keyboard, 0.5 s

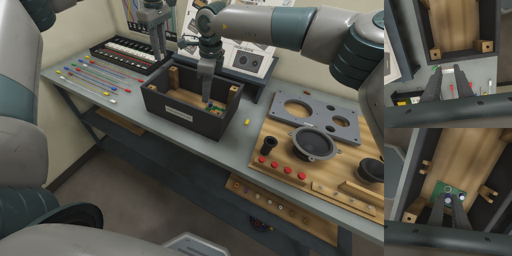R 53 419 503, 0 100 0, 25 0 97, 16. L -127 340 670, 0 100 0, -50 0 -87, 29. Base. Camera 1328, 0 77 64, 100 0 0

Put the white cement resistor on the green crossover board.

R> f40 s1 x16 L> x10
